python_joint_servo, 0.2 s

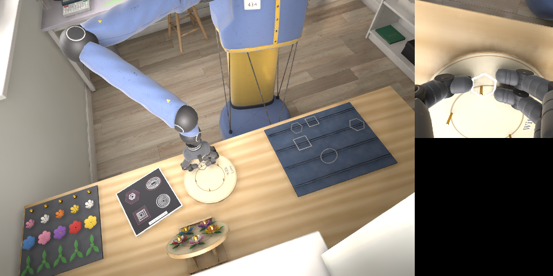R joints 102 53 -122 113 -67 -1 38, 663 -354 794, -1 1 -100, -33 94 1, 30, tips 0 -27 158, 15 25 160, -15 26 160. Torso joints 660. Base. Camera 1193 -225 1848, -53 -7 -84, 7 99 -13
arm.servo_j([1.788, 0.928, -2.128, 1.978, -1.172, -0.021, 0.667])
arm.gripper.move(0.030)
arm.move_thumb(0.000, -0.027, 0.158)
arm.move_index(0.015, 0.025, 0.160)
arm.move_middle(-0.015, 0.026, 0.160)
torso.move(0.660)
base.move(0.000, 0.000, 0.000)

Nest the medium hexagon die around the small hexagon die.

arm.servo_j([1.788, 0.929, -2.128, 1.979, -1.174, -0.021, 0.668])
arm.gripper.move(0.028)
arm.move_index(0.015, 0.024, 0.160)
arm.move_middle(-0.015, 0.024, 0.160)
